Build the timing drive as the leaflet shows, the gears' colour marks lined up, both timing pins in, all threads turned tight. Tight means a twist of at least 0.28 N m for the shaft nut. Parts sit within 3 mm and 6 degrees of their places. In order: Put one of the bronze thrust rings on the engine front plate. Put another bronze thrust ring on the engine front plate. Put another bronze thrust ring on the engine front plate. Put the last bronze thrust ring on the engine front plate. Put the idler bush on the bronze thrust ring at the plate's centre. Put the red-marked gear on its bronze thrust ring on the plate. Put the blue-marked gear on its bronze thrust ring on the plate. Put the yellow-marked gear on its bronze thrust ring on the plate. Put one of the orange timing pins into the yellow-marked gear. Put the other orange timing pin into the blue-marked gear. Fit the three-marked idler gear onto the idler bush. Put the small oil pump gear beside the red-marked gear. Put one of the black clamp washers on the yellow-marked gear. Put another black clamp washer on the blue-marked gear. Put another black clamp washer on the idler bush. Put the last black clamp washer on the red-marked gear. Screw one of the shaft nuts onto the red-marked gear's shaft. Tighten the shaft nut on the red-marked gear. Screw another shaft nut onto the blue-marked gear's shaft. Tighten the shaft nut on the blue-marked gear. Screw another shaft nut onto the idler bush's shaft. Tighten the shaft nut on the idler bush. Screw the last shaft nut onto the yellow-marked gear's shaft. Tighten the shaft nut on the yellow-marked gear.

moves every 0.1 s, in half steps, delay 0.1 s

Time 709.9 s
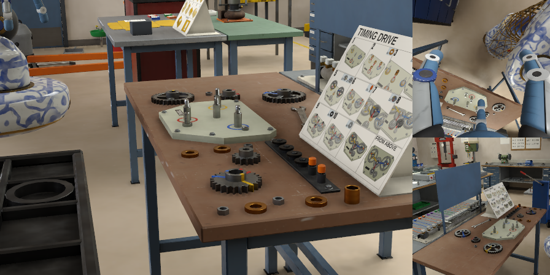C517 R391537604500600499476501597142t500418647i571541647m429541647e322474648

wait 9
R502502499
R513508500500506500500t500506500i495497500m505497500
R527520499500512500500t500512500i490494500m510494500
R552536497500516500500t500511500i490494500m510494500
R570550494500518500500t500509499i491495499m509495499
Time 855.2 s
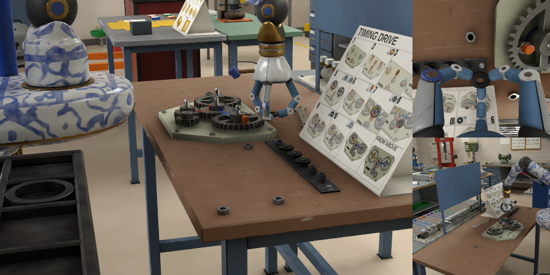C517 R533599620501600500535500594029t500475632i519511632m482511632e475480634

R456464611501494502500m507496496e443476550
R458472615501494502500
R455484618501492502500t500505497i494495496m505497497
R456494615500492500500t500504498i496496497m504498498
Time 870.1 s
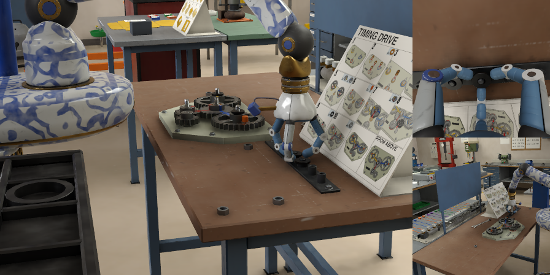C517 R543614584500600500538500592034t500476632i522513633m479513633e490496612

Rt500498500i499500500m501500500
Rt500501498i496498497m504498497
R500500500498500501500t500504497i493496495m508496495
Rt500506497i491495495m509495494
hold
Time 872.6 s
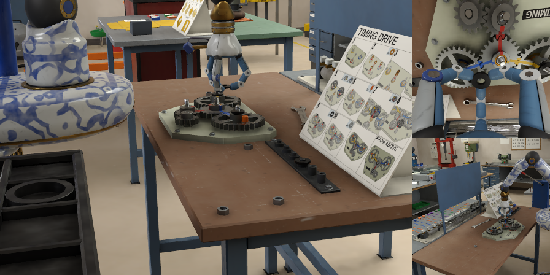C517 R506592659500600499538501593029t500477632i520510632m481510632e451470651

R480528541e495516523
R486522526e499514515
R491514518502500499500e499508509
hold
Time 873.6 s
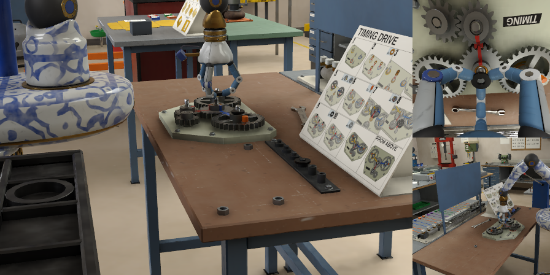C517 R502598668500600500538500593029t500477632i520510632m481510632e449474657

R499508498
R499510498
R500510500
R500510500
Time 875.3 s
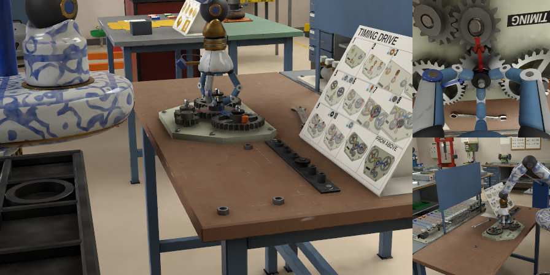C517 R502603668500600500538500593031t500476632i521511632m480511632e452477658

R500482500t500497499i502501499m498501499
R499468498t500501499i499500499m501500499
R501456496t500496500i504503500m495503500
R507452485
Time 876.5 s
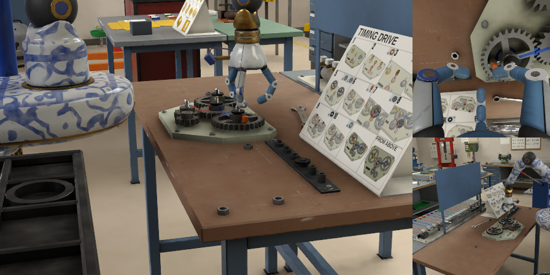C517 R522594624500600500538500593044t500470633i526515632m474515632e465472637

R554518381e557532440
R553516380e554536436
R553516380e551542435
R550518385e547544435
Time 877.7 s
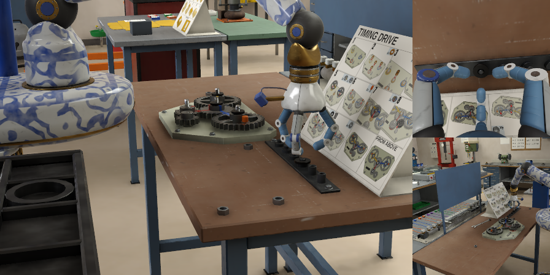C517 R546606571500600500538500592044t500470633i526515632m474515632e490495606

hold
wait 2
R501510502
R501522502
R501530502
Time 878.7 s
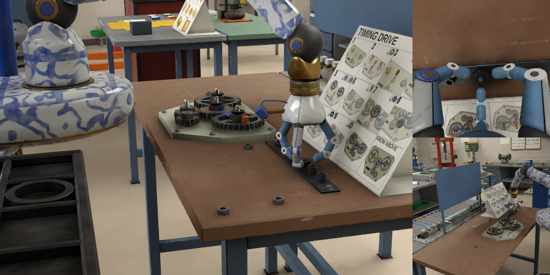C517 R546613572500600500538500592041t500470633i525514632m476514632e492500605

Rt500505500i496498500m504498500
Rt500504500i496498500m504498500
Rt500503500i496498500m504498500
Rt500500499i498499499m502499499
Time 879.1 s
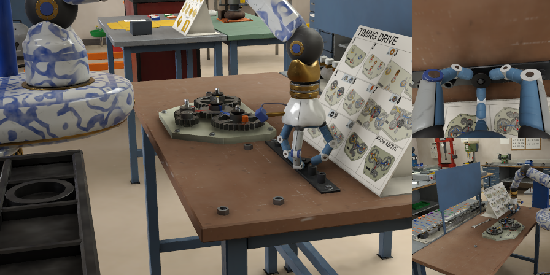C517 R546614572500600500538500592031t500476633i520512633m480511633e492500604

Rt500502498i495497497m505497497
Rt500505496i492495494m508495494
Rt500506497i491495495m508495495
R500498500t500503498i494497497m505498497
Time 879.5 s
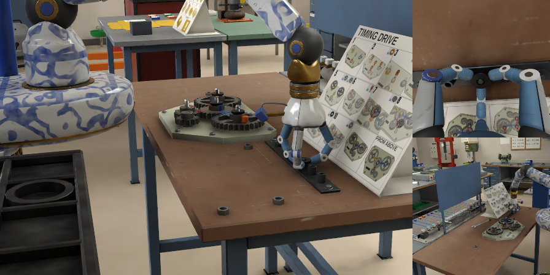C517 R546614572500600500538500592029t500476632i519511632m481510631e492500604

R500486500
R498470501i495497497
R493452509500502500500
R483442523501504502500e478454529
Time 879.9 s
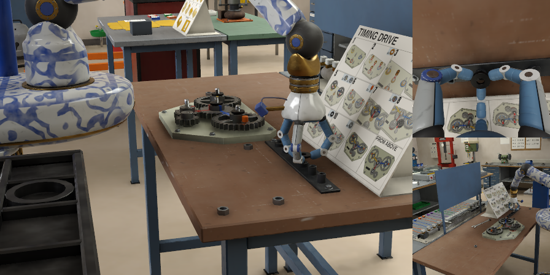C517 R546610572500600500538500592029t500476632i519511632m481511631e491498605

R459450559501506502500e467442552
R438468594500506500500e456434568
R427478611500506500500t500504498i493496496m506496497
R426482609501506502500t500505498i493495496
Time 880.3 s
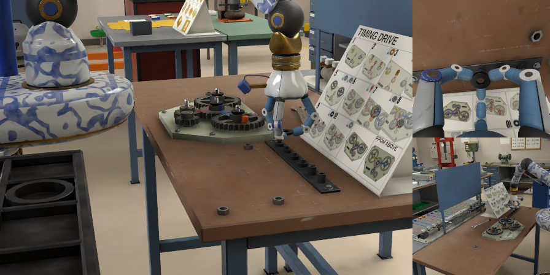C517 R536601586501600500542500591029t500476632i519511632m481511631e484486614

R427484606501508502500i492495495m507496496
R428486608501508502500
R428484608501508502500e442462563
R429484606501508504500
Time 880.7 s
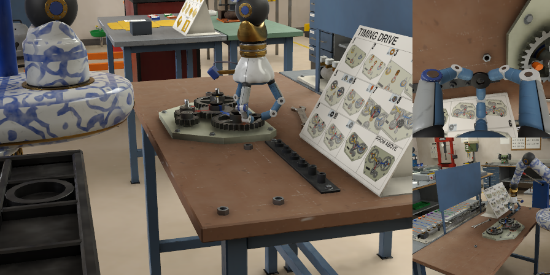C517 R521598608501600500547499588029t500476632i519511631m482510631e472474626

R429484606501508502500
R428484604501508502500
R428484604501508502500
R428484604501508502500e430482548
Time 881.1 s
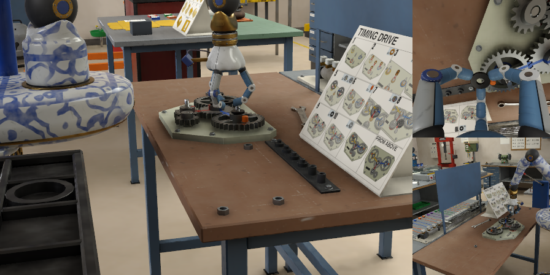C517 R506594630501600500552500585029t500476632i519510631m482510631e459467638

R430486603501508502500
R433488598501508502500
R441498586501508502500
R449508573501506502500
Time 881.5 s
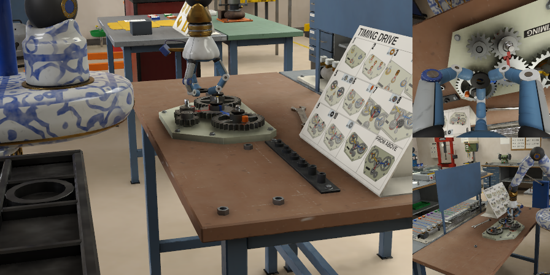C517 R491592651501600500557500582029t500476632i519510631m482510631e444464647

R462520556501506502500
R472526542500506500500
R481522526i494495497m506496497
R489514517503504501500t500504498i496496498m504497498
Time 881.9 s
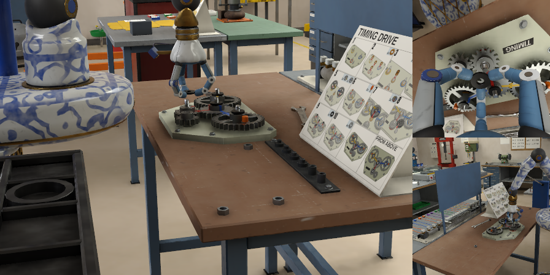C517 R484596662500600499561500579029t500476632i519510631m482510631e439466653

R496506506
hold
R500500500i495497497
hold
hold
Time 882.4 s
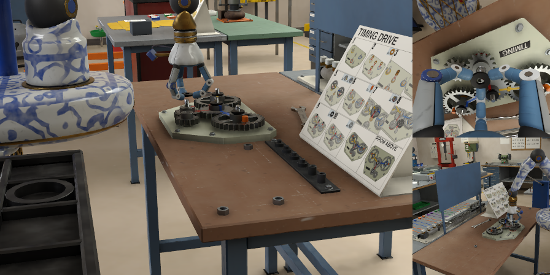C517 R483597663500600500562500578029t500476632i520510632m481510632e439467654

hold
R498502501
R498506501
R499508503
R499510503499500498500
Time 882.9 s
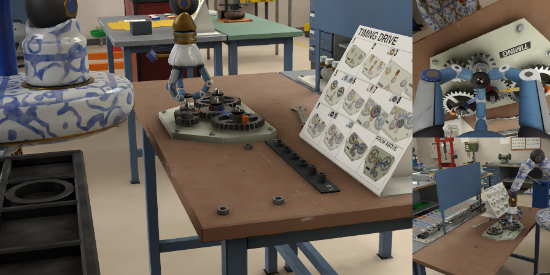C517 R483598664500600500562500578029t500476632i520510632m481510632e440467655

R500510500
R500510500
R500510500e501510510
R500510500e501510510
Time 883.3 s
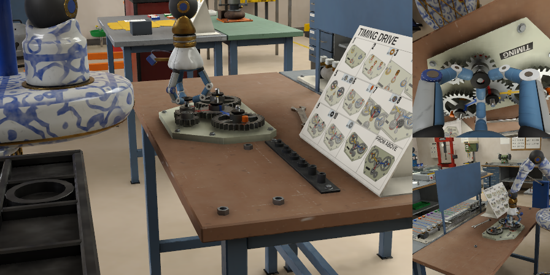C517 R483600664500600500562500578029t500476632i520510632m481510632e440468656

R500510500e505508507
R500510500e508506504
R500508500e507504502
Re504502499
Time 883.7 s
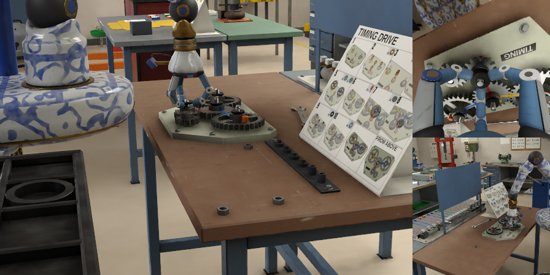C517 R483603664500600500562500578029t500476632i520510632m481510632e441470657

hold
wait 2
Rt500502499i497498498m502498499
Rt500501500i499500500m501500500
R499496498t500499500i501500500m499500500
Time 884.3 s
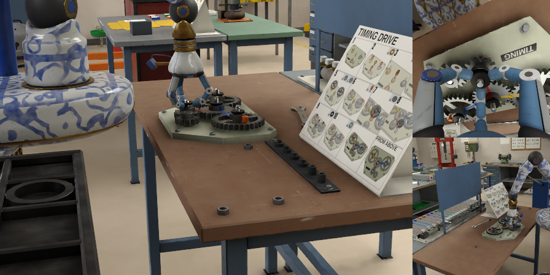C517 R483603664500600500562500578030t500476632i520510632m481510632e442470657

R499492498t500498500i501501500m499501500
R500482500t500498500i502501500m498501500
R500470500t500502499i499499499m501499499
R499456498498504501500t500503500i499500500m500501500
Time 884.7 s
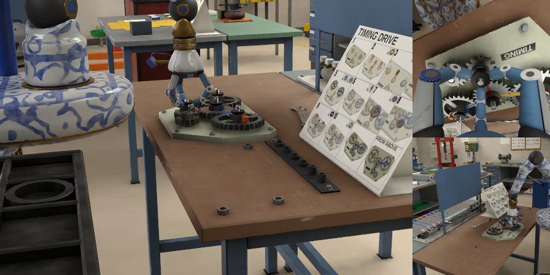C517 R483601664500600500562500578034t500473632i521511632m480511632e441469656

R501452485498508501500t500503500i497499499m503499499
R510468431500508500500t500501501i499501501m500501501
R516492378501508502500
R520506357501510502500e550484442
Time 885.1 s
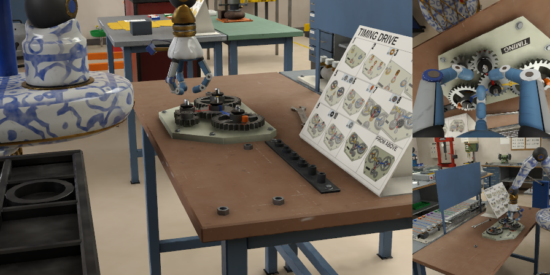C517 R483593658501600500565500576030t500476632i520511632m481511632e437463651

R517508367500512500500
R515510374497512499500
R515510374498514501500
R517510375498514501500
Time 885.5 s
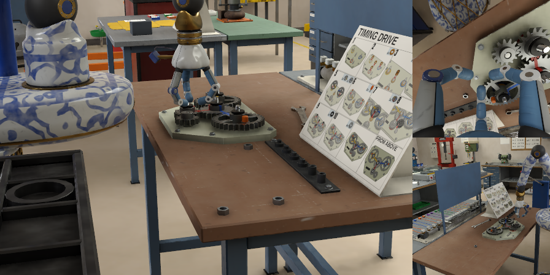C517 R487594630500600501571499570031t500476633i520512633m480512633e448461638

R517510373498514501500e548508445
R516510376497514499500e548512445
R516510376497514499500e547514441
R517508373498516501500e546518437
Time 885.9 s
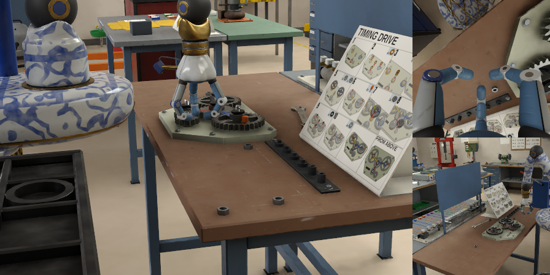C517 R491596603500600500578500563031t500476633i520512633m480512633e459462625

R517508373498516501500e543524436
R516508376499514498500e541526437
R516508376499514498500e539530437
R517508375497516499500
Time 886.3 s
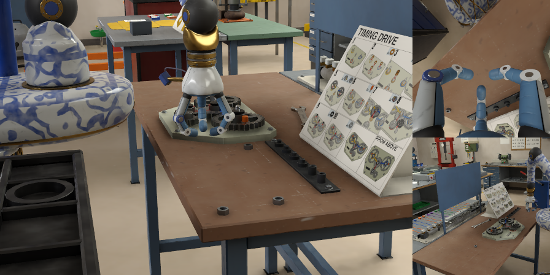C517 R494598577500600501584500554031t500476633i520512633m480512633e468467611

R517510373498516501500
R515508374498514501500
R516508376497514499500
R517508380499514498500e525546434
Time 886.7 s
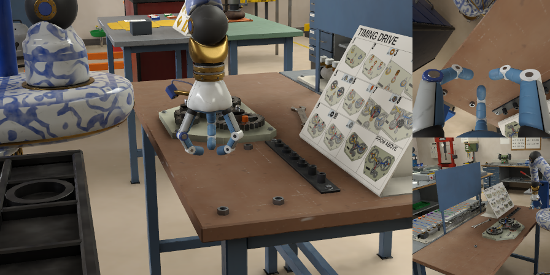C517 R498600550499600500589501545031t500476633i520512633m480512633e476475597

R514510385499512498500e522550437
R512514396497512499500
R511516411497512499500
R510520433499510498500
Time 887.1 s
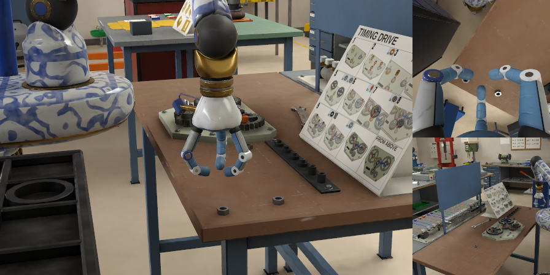C517 R501603526499600500593501536031t500476633i520512633m480512633e481486583

R508524451499510498500
R506520468497510499500
R504512482497508499500
R501506491
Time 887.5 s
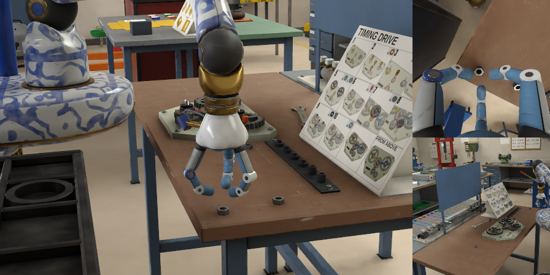C517 R502607515499600501596501529031t500476633i520512633m480512633e482494574

hold
hold
hold
hold
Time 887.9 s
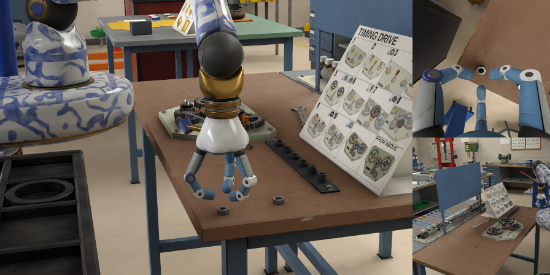C517 R503608514500600500596500527031t500476633i520512633m480512633e482494574

R500512500500502500500
R500526500500504500500
R501534502500506500500
R501534502t500503500i498498500m502498500
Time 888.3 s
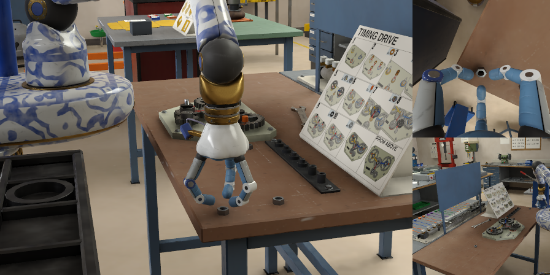C517 R502612514500600500597500525031t500476633i520512633m480512633e483496573

R500526500499502498500t500505500i496497500m504497500
R499516498t500505500i496497500m504497500
R500506500t500504500i495497500m505498500
Rt500503500i496498500m505498500
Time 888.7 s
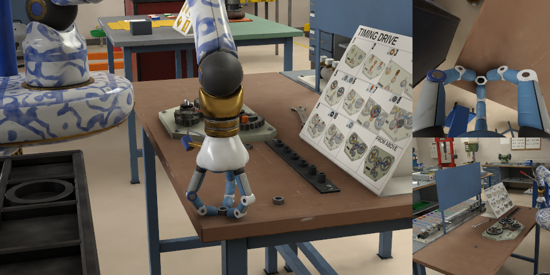C517 R502616514500600500597500524021t500481632i516509632m484509633e484499571

Rt500503500i496498500m504498500
Rt500499500i499500500m501500500
Rt500501499i497498498m503498498
Rt500504497i493496495m506496495
Rt500506496i491495494m509495494
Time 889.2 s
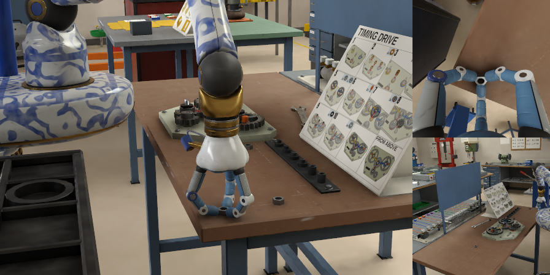C517 R503616514500600500597500524017t500483632i514508632m486508632e484499571

Ri492496495m508496495
R500498500
R501486502500494500500t500505498
R499472509500488500500e499480515
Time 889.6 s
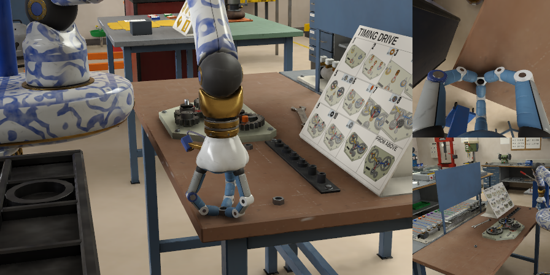C517 R502617514500600500597500524014t500484631i513507631m487507631e484499571

R495466540500480500500
R490470574500472500500
R487474602501466502500
R483476620501460502500
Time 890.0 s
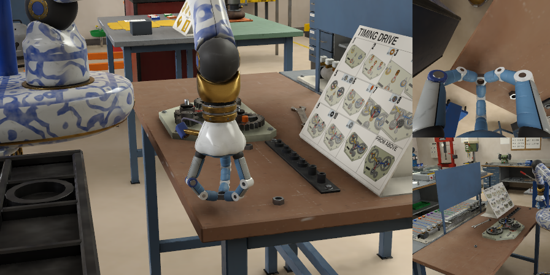C517 R502611521501600500593499537014t500484632i513507631m487507631e482491577

R482478629501458502500e476436570
R481480634501454502500e472440571
R483480633501452502500e467446569
R483480633501450502500e463448564
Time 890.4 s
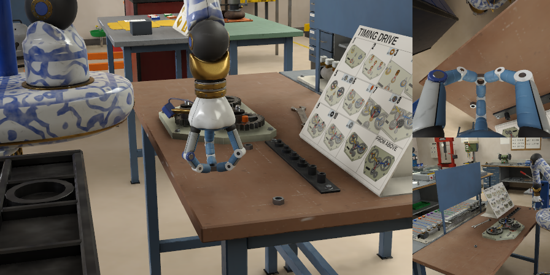C517 R498606548501600499578500563014t500484632i513507631m487507631e477477591

R481478634503448501500e461454563
R481478634503446501500
R483480631501446502500
R483480631501444502500
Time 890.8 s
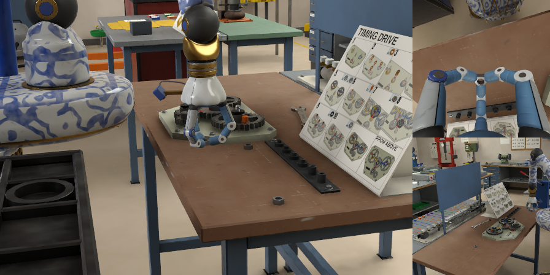C517 R494601575501600499549500587014t500484632i513507631m487507631e468467604

R483480631501444502500
R483480631501444502500
R483478631501444502500e453482565
R482478629503446501500e452484562
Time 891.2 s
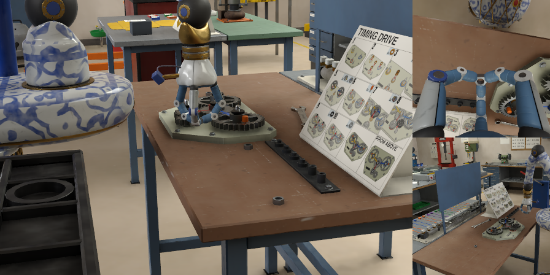C517 R491597603501600499510501599014t500484632i513507631m487507631e459461618

R484480629503448501500
R485480631501448502500
R484478629501448502500
R483480627502450499500
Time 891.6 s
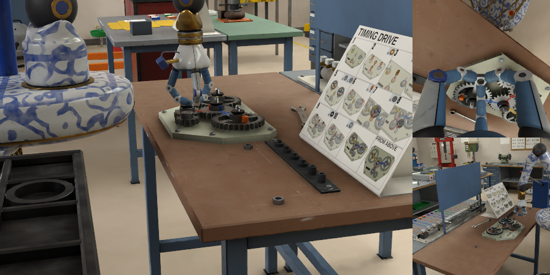C517 R487593630500600499471501596014t500484632i513507631m487507631e449458631

R485486613502454499500
R488496598503458501500
R491510577503460501500e499516534
R493520558503464501500e507520532
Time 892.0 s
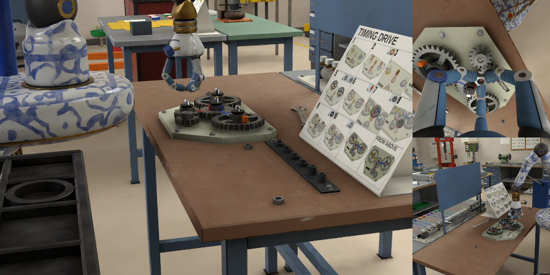C517 R484590654500600499441501581014t500484632i513507631m487507631e443459638

R494520538500468500500t500505497i493495496e511516519
R497514520500474500500e512510509
R500506511502484499500e505504502
hold
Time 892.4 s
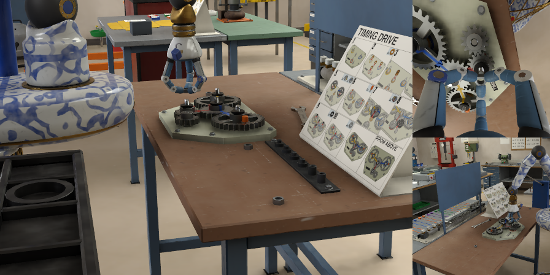C517 R482594663500600499423501564014t500484632i513507632m487507631e444462644

hold
hold
hold
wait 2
R499502498500492500500
